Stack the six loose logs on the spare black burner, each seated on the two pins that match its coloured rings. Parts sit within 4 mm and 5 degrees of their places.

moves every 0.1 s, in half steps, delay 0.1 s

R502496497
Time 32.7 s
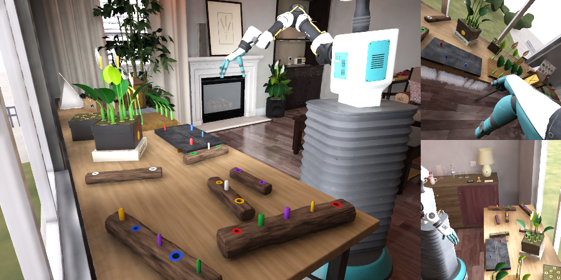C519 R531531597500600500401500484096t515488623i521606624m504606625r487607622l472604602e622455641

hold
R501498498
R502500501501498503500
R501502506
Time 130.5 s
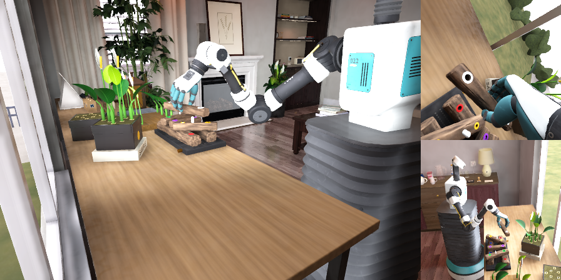C519 R477551499482594529432509428033t516523624i521570625m504570625r488566621l472566610e553559517

hold
Rr500498500
hold
hold
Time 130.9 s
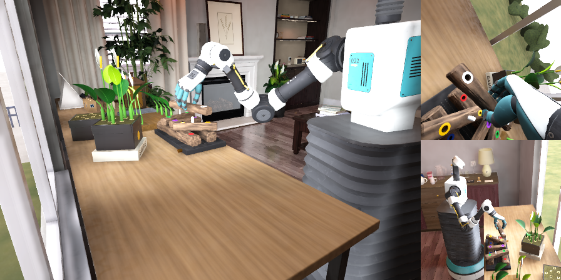C519 R479551504483594530429509430033t516523624i521570625m504570625r488566622l472566610e556559519

hold
R498494518499506502500r500496499
R492496542498514503500
R483498575498522506500
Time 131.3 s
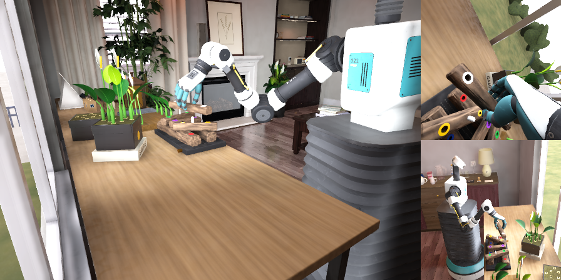C519 R479551504483594530428509431033t515523624i521570625m504570625r488566622l472566610e556559520

R478500595497528508500
R476504605497532508500
R478508602497532508500
R485514576500526504500
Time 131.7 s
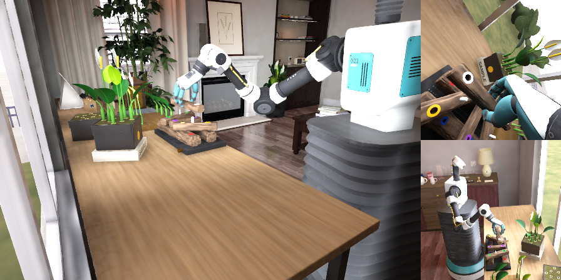C519 R475552523485594531416505445033t515523624i521570625m504570625r487566622l472566610e562553536

R492520550499518502500
R498514522
hold
hold
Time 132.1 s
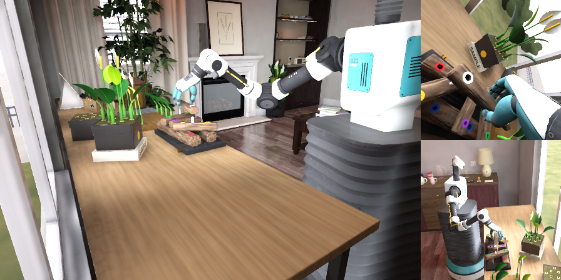C519 R472556535488594532410503457033t515523624i521570625m504570625r487566622l472566610e567550543

R502496497502500501500
hold
hold
hold
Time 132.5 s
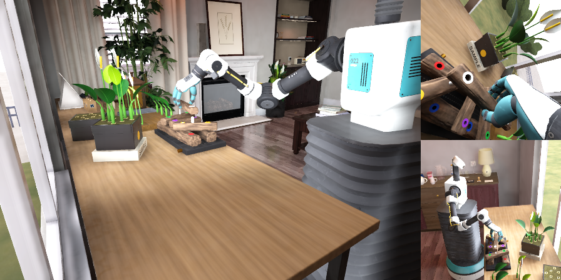C519 R472556535487594532410503457033t515523624i521570625m504570625r487566622l472566610e567550543

R504498498
R504502498500502500500
R501506498
R501508498
R502508497
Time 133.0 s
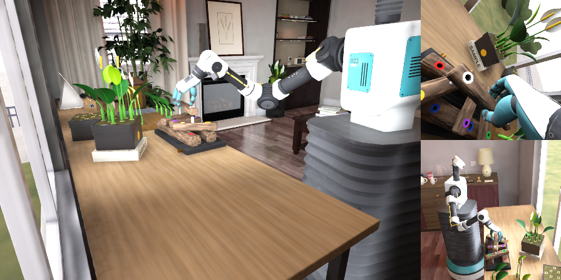C519 R472558535488594533409503458033t515523624i521570625m504570625r487566622l472566610e567551543

R504508498
R504508498
R503508499
R501506498
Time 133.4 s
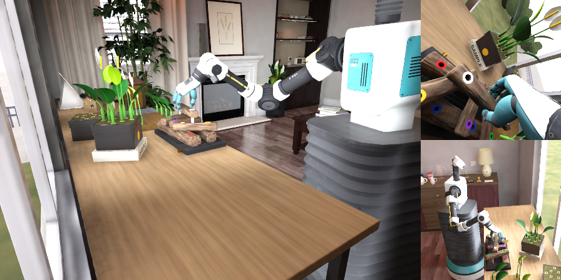C519 R472560535488594533409503458033t515523624i521570625m504570625r487566622l472566610e568552543

R501506498
R503508499
R503508499
R504508498
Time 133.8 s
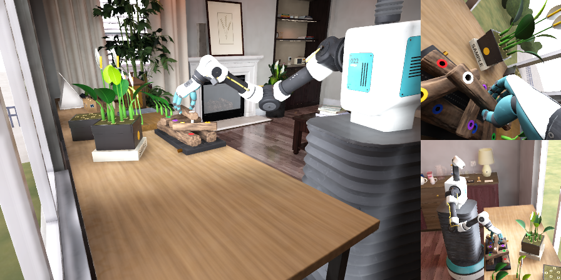C519 R472563535488594533409503458033t515523624i521570625m504570625r487566622l472566610e569552543

R502506497
R502508497
R501508498
R503508499
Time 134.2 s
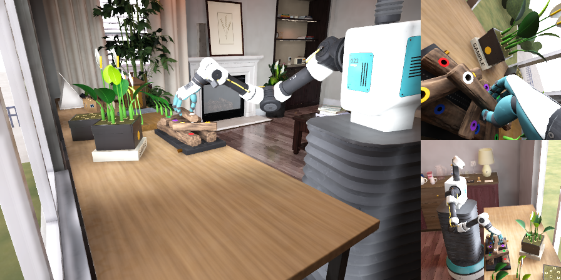C519 R472565535488594533409503458033t515523624i521570625m504570625r487566622l472566610e570553543

R503508499
hold
hold
Rt500516497i500490498m500495499r501497499
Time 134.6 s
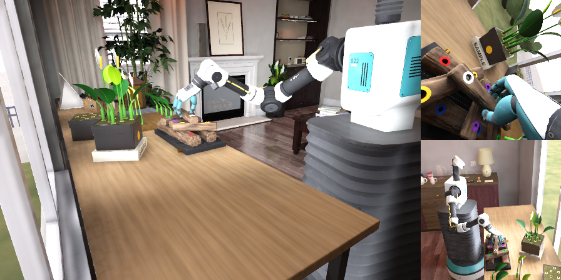C519 R472567535487594533409503458033t515523624i521570625m504570625r487566622l472566610e570554543

R501500498t500505499i500497499m500498499r500499500
R503498499t500499500i500501500m500501500r500501500l500501500
R503496499t500497500i500503500m500503500r500504500l500504500
R503492499t500496500i500505500m500505500r500506500l500506500
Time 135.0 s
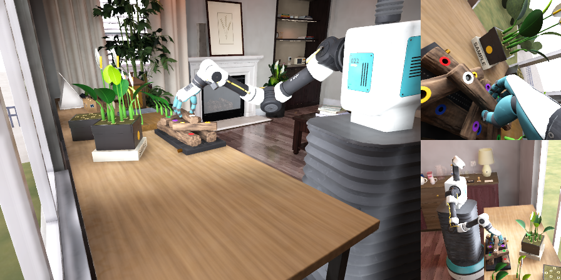C519 R472567535488594533409503458037t515520624i521572625m504572626r487568622l472567610e570554543

R502486497t500484500i500517500m500516500r500516500l500522500
R502472497t500479500i500521500m500519500r500522500l500526497
R504456498t500483500m500517500
R507434497499500502500t500492500r500513499
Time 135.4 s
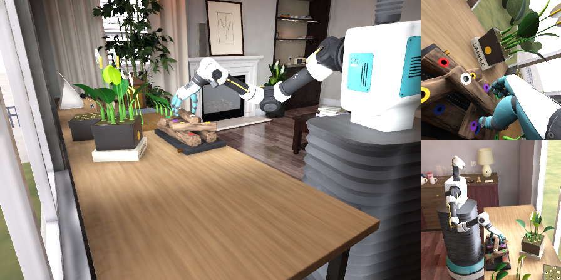C519 R472564535488594533409503458071t515504624i521591626m504589626r487586622l472591608e569553543

R510418495l500502500
R516410494499498502500r500503500
R520412494499498502500l501500500
R520428494500500500500l500501500
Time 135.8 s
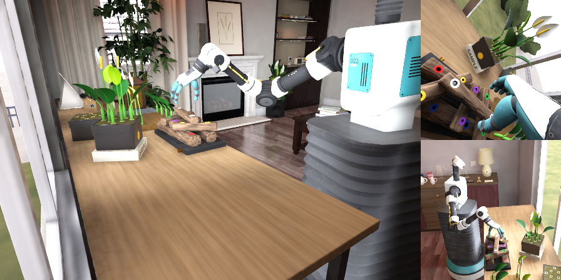C519 R474548534486594532410501457081t515499624i521594626m504595626r487595622l472594607e566547545

R518448495501502498500
R510474495
hold
R504496498
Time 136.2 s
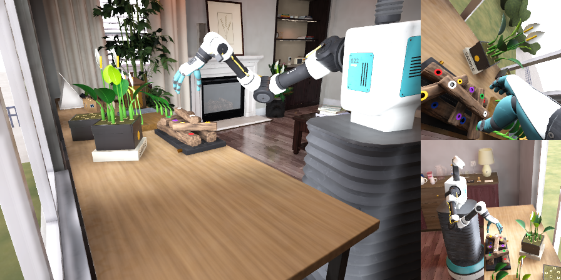C519 R477540533487594532409502458081t515499624i521594626m504595626r487595622l472596607e563543546

R504496498
hold
hold
hold
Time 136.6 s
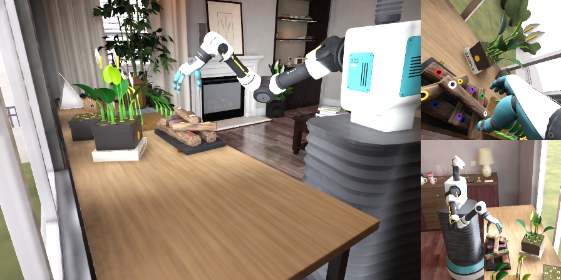C519 R477540533487594532409502458081t515499624i521594626m504595626r487595622l472596607e563543546

hold
hold
hold
hold
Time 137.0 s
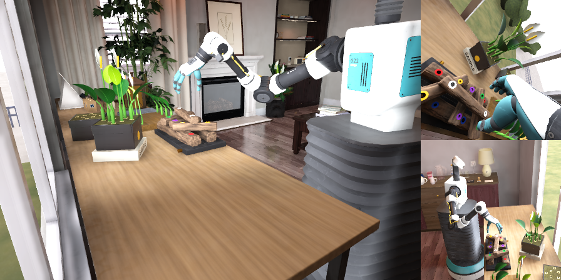C519 R477540533487594532409502458081t515499624i521594626m504595626r487595622l472596607e563543546

hold
hold
hold
hold
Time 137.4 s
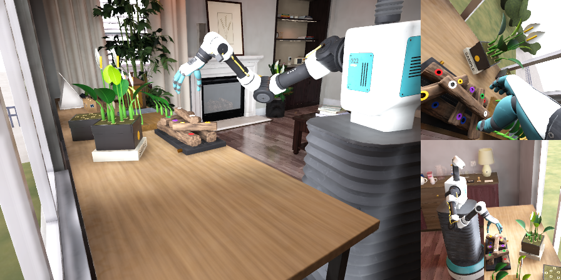C519 R477540533487594532409502458081t515499624i521594626m504595626r487595622l472596607e563543546

done
